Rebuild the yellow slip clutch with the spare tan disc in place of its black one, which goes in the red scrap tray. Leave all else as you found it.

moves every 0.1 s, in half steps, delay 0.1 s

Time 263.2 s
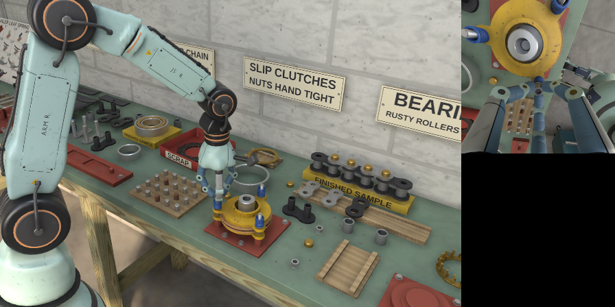C529 R493649463500600500420500441013t500486647i513508647m488509646e428536433

R500500500500406500500t500495499i504502499m496502499
R500500500498388499500t500494500i506503500m494503500
R500500500498382499500t500496500i504502500m496502501
R500500500500382500500
R500500500500384500500m499500500
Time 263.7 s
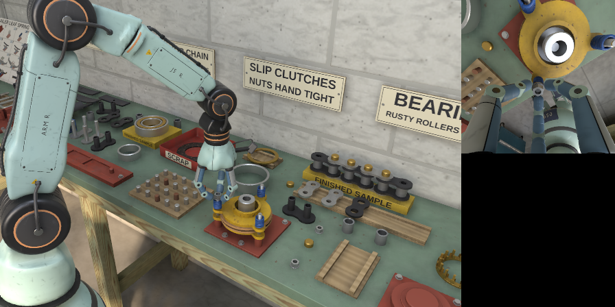C529 R493649463500600499490499401026t500479647i518511647m482511646e428536433

R500500500500382500500
R500500500500382500500
R500500500500382500500
R500500500498382499500
R500500500497382501500
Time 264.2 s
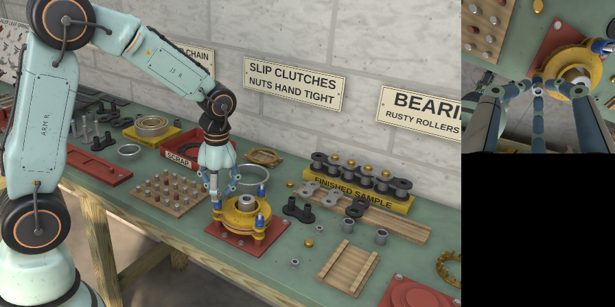C529 R493649463501600500584500446027t500479647i518511647m482511646e428536433

R500502500499382502500
R500502500500382500500
R500500500500384500500
R500498500498384499500
R500500500498384499500
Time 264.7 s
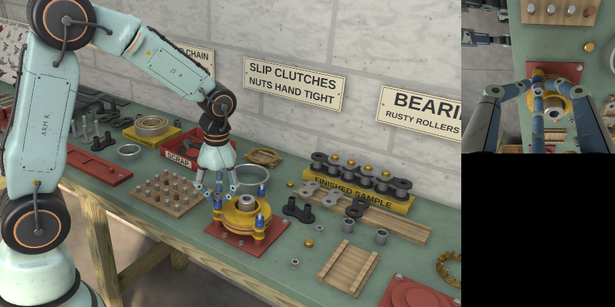C529 R493649463500600500585500552027t500479647i518511647m482511646e428536433

R500500500500380500500
R500500500499382502500
R500500500498384499500
R500500500498384499500
R500500500500382500500
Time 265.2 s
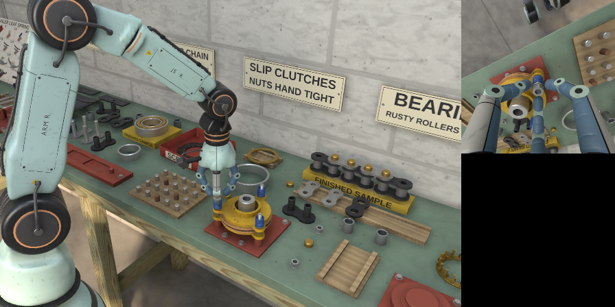C529 R493649463500600500491500600027t500479647i518511647m482511646e428536433

R500500500500388500500
R500500500500432500500
R500500500500476500500
hold
hold
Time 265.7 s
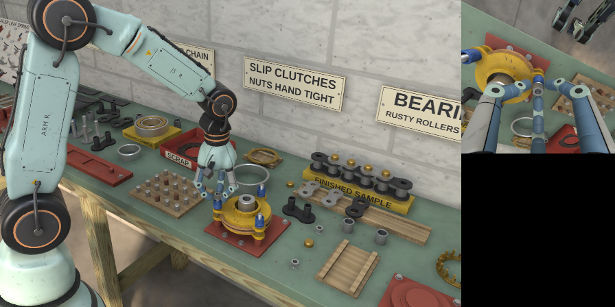C529 R493649463500600500425500566027t500479647i518511647m482511646e428536433

R500500500498452499500t500505500i496497500m503498500
R500500500498404499500
R499500502500408500500t500505500i495497500m503498500
R500500500500436500500t500505500i495497500m503498500
R500500500500484500500t500505500i495497500m503498500
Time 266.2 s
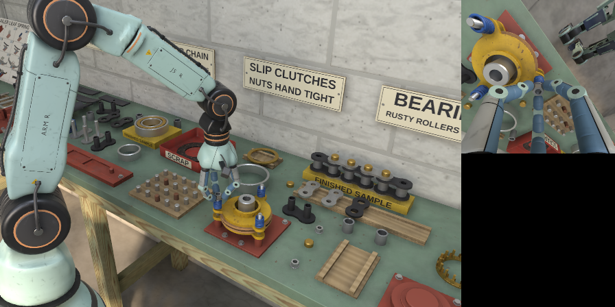C529 R493649463500600500401500516018t500484647i514508647m484509646e428536433

R500500500500532500500t500500499i500500499m504498501
R500500500500564500500t500499499m504498500
R500502500500580500500t500502499i497498498m501499499
R500500500500594500500t500508497i490495496m505496496
R500500500502606501500t500513495i484492493m511492493
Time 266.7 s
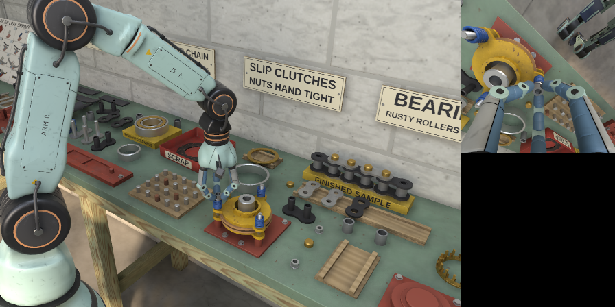C529 R493649463500600500413500550015t500484647i514508647m488509647e428536433

R500500500502612501500t500515493i482490490m515489490
R501500503500612500500
R501500503500610500500
R502500501501612498500
R502500501501612498500i484490491
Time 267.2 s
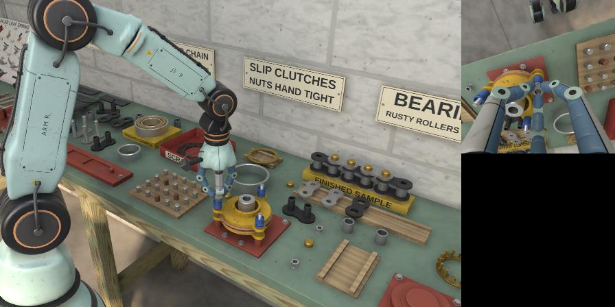C529 R493649463500600500498500600011t500486647i512507646m488507646e428537433

R502500501500612500500
R502502501502612501500
R502502501501614498500
R500500500500612500500
R500500500500612500500
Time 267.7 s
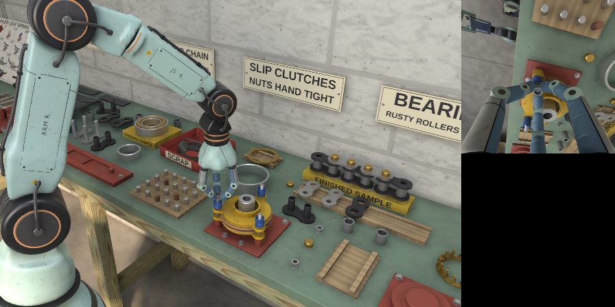C529 R493649463500600500586500551011t500486647i511506646m488507646e428537433

R500502500500612500500
R500502500501612498500
R500500500500612500500
R500500500502610501500
R500502500502612501500
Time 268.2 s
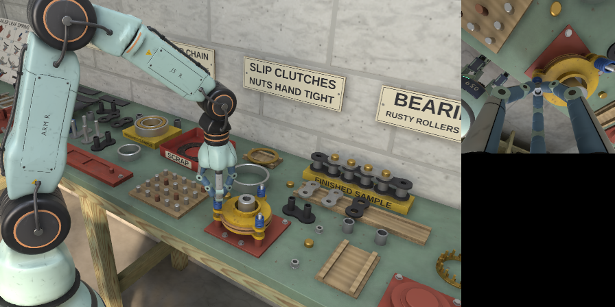C529 R493649463500600500587500450011t500486647i511507646m487507646e428537433

R500502500500612500500
R500500500500614500500
R500500500500612500500
R500502500500612500500
R499502502500612500500i486490491
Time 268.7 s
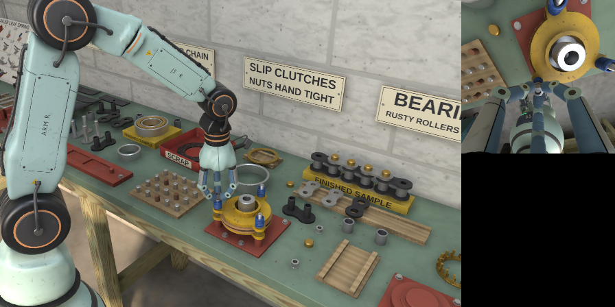C529 R493650463500600500499500400011t500486647i511507646m487507646e428537433

R499500502500614500500
R499500502502604501500
R499502502502564501500
R499502502500522500500
hold
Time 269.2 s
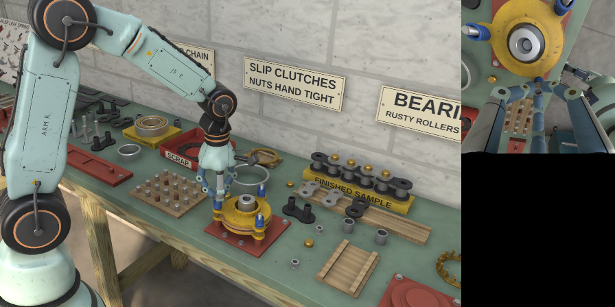C529 R493650463500600500420500440011t500486647i512506646m488508646e428537433

hold
R500500500500500500500
Rm515489490
hold
hold
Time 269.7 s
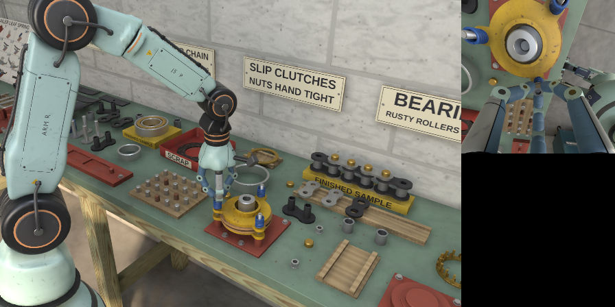C529 R493650463500600499419500441011t500486647i512506646m488507646e428537433

R499500502500498500500t500512494i487492493m513490492
R499500502502488501500t500505498i494497498m506496497
R499500502502448501500t500499500i501500500m499500500
R499500502500408500500t500497500i502501500m498502500
R499500502498390499500t500495500i504501500m496503500
R500500500500388500500t500493500i506502499m494504500
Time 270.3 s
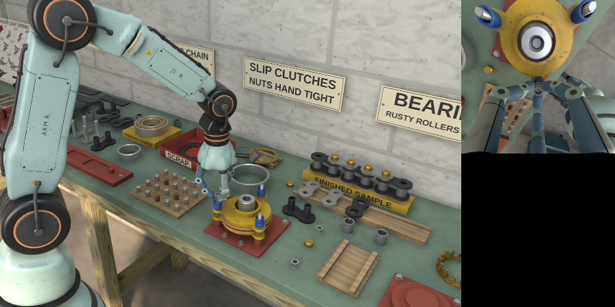C529 R493650463500600500446500416015t500484647i514508647m486508646e428537433

R500500500500388500500t500495500i505502499
R500500500500386500500m498501500
R500500500500386500500i501501500
R501502498498386499500
R501500498498388499500
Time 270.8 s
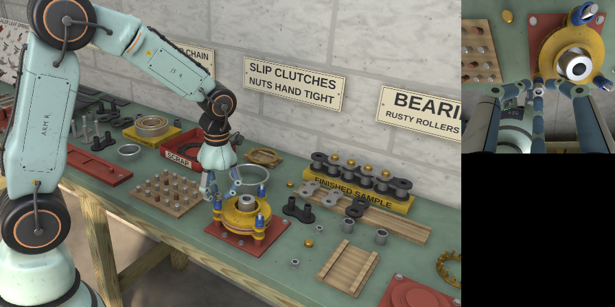C529 R493650463500600500548500412028t500478647i519511646m481511646e428536433

R500500500499388502500
R500500500499386502500
R500500500500386500500
R500500500500388500500
R500500500498386499500
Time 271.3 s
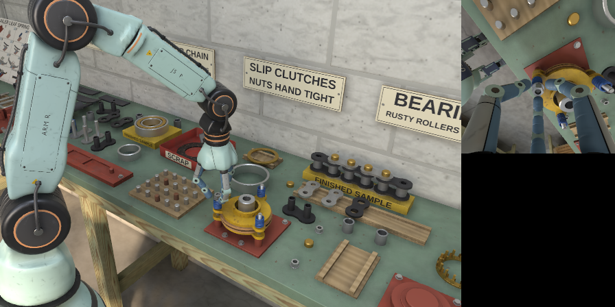C529 R493650463500600500600500500028t500478647i519511646m481511646e428537433

R500500500498388499500
R500500500500386500500
R500500500500388500500
R500500500500394500500
R500500500498432499500
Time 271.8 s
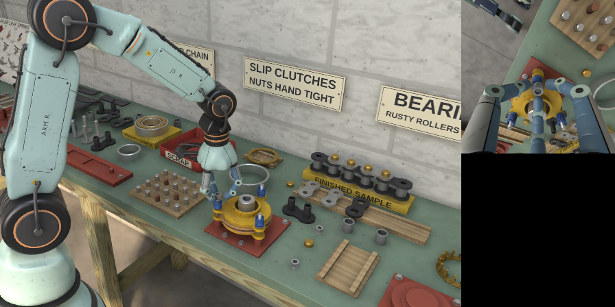C529 R493650463501600500548500588028t500478647i519511646m481511646e428536433

hold
R500500500500498500500
hold
hold
R500500500500450500500t500506500i496498500m504498500
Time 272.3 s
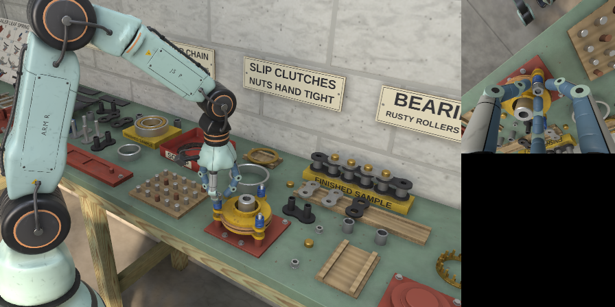C529 R493650463501600500520500598028t500478647i519511646m481511646e428536433

R502500501499406502500
R502500501498414499500t500506500i496498500m504498500
R500502500500444500500t500506500i496498500m504498500
R498500499500494500500t500506500i496498500m504497500
R500500500500536500500t500500499i496498500m504497500
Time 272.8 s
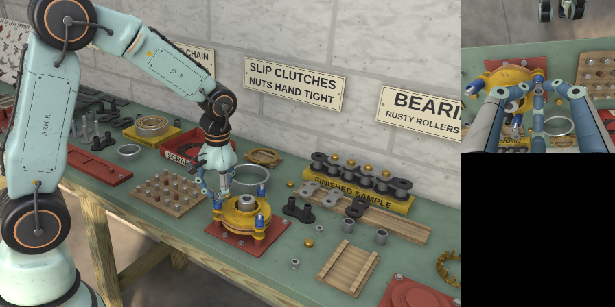C529 R493650463500600500463500593017t500485647i515509647m486509646e428537433

R499500502500562500500t500503498i499499499m501499499
R499502502500580500500t500508496i492496496m506496496
R500502500500596500500t500514494i487493492m511493493
R500500500502606501500t500516492i483491490m515491491
R499500502502610501500
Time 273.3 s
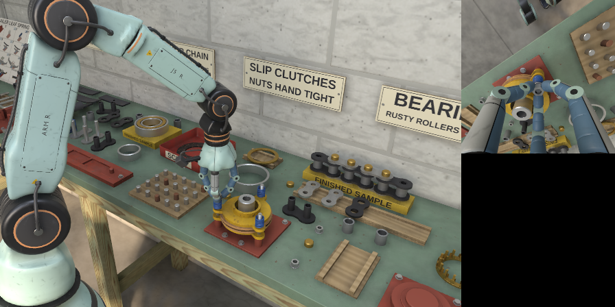C529 R493650463500600500523500597012t500486647i513507646m488508646e428537433

R501500503500612500500t500515493
R501500503500612500500
R501500503501612498500
R501500503501612498500
R501500503503612499500
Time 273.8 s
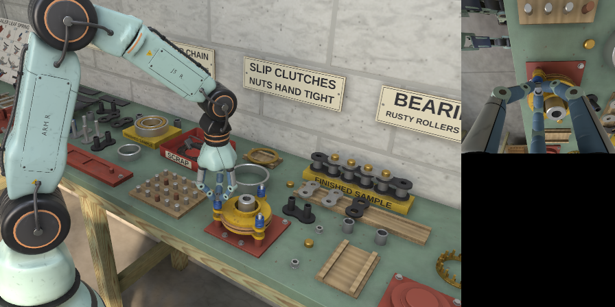C529 R493650463500600499599500517011t500487647i513507646m488507646e428537433

R502500501502610501500
R502500501502612501500m514490492
R502500501501614498500
R502500501501612498500
R502500501500612500500
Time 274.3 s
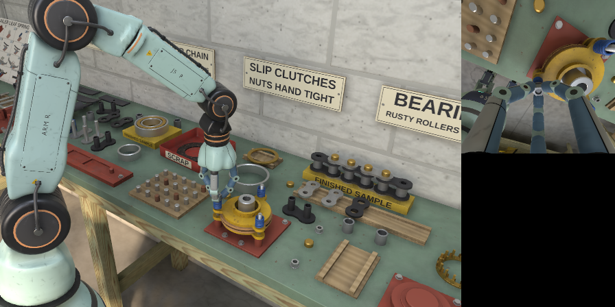C529 R493650463500600500563500423011t500487647i512507646m488507646e428537433

R502500501502614501500
R502500501501610498500
R502500501501604498500
R502500501500566500500
R501500498500524500500
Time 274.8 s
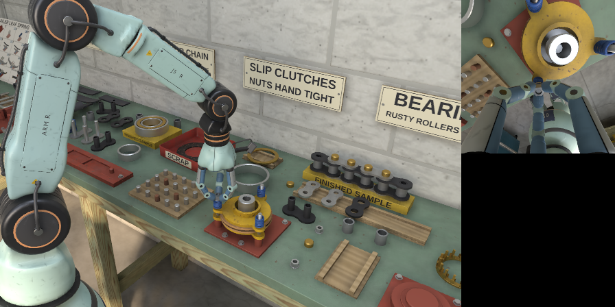C529 R493650463500600500470500405011t500487647i512508646m488507646e428537433

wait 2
Rt500511495i489493494m510492494
R500498500t500504498i496497498m504497498
Rt500499500i501501500m499501500
R503496499t500497500i503502500m497502500
R500484500t500495500i504502500m496502500
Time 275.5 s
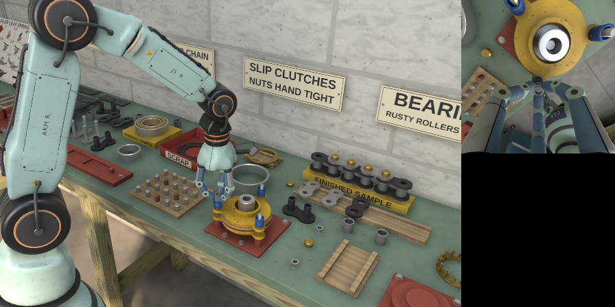C529 R493650463500600500466500406015t500485647i514508647m487508646e428537433

R500472500500498500500t500492499i505503500m494503500
R504470499500492500500t500494499i503501500m496502500
R513472498500482500500t500498499m498501500
R541482496500466500500i501500500
R573492496500452500500
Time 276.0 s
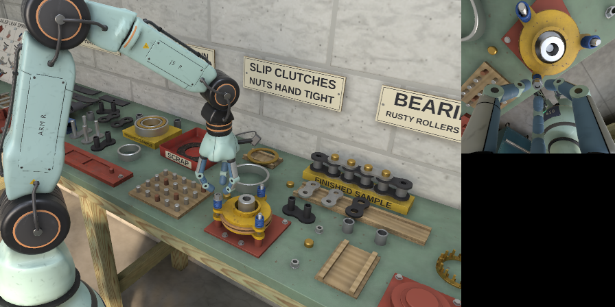C529 R496643463500600500476500403027t500478646i518510647m481511646e426536432

R600498496498440499500
R615500495498430499500
R622500493500426500500
R624500491500424500500
R622500493501426498500
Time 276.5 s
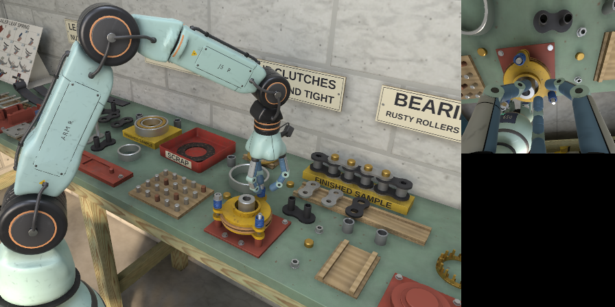C529 R528642461499600500543500410027t500479646i519511647m481511646e450547438

R620502492501424498500
R614512492501422498500
R606528496501418498500
R575558496501420498500
R542582499499424497500
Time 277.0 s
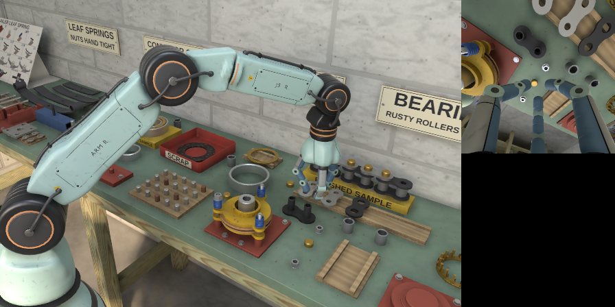C529 R556649460499600500593501463027t500479646i519511647m481511646e474567439

R518580502499440497500
R504564501501458498500
R500548500501478498500
R500534500501492498500
R499518502
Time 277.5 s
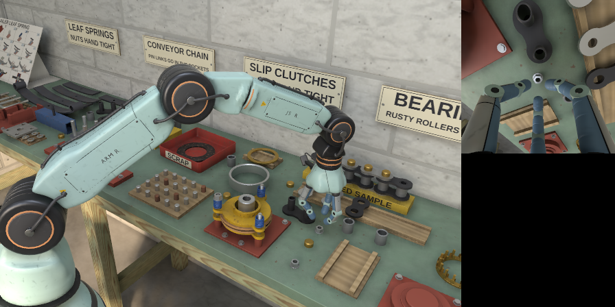C529 R559665460500600500600500496027t500479646i519511647m481511646e478573440

hold
hold
hold
R500516500500502500500
R500532500500504500500
R500536500500504500500
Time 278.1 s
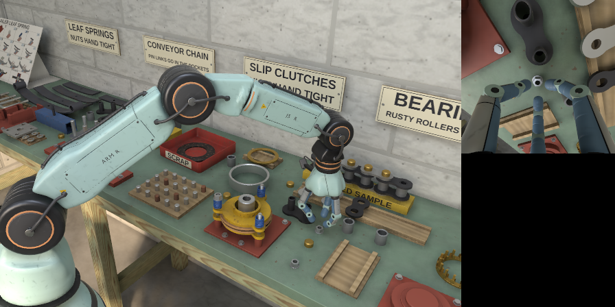C529 R559667460501600500600499495027t500479646i519511647m481511646e479574441

R498526499
R500514500
hold
R501502498
hold
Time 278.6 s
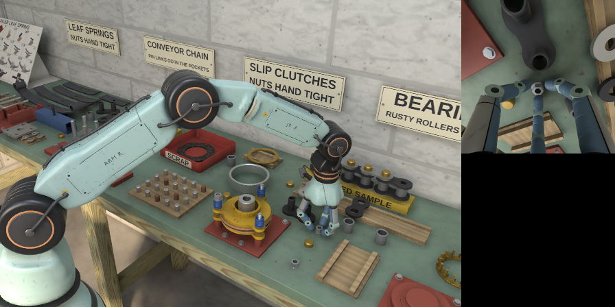C529 R559673460501600500600499494027t500479646i519511647m481511646e480577441

R500500500t500504500i496498500m504498500
hold
Rt500504500i496498500m504498500
Rt500504500i496497500m504497500
Rt500504500i496497500m504497500
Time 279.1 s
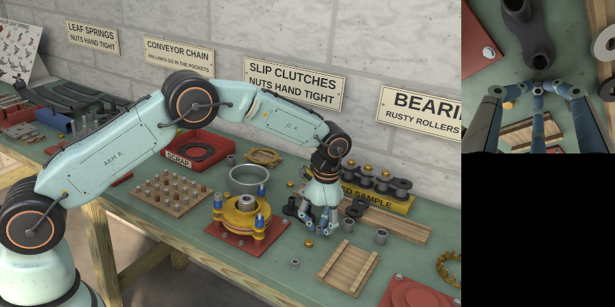C529 R559673460501600500600499494019t500483646i515509647m485509646e480577441

Rt500504500i495497500m504497500
Rt500501500i498499499m501499499
Rt500505497i492496495m507496495
Rt500510495i487493492m513492492
Rt500513493i484491490m516491490
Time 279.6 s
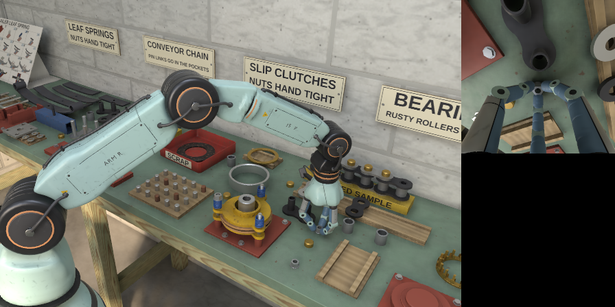C529 R559673460501600500600499494013t500485647i512507647m487508646e480577441

R500496500t500512494
R500482500
R500468500m515491491
R500460500
R500456500500494500500
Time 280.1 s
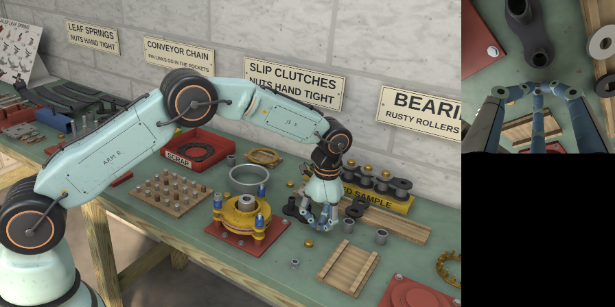C529 R559670460501600500600499494011t500486646i512507646m488507646e479575441

R500458500499474502500
R498460499499452502500
R500450500500426500500
R500436500500406500500
R496434501500398500500
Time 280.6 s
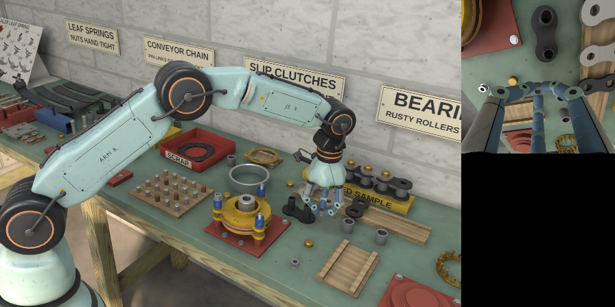C529 R559657460500600500596500529011t500486646i512507646m488507646e476571440

R492438504498394499500
R481452508497392501500
R465466516499392502500
R449484522499392502500
R439494527500392500500
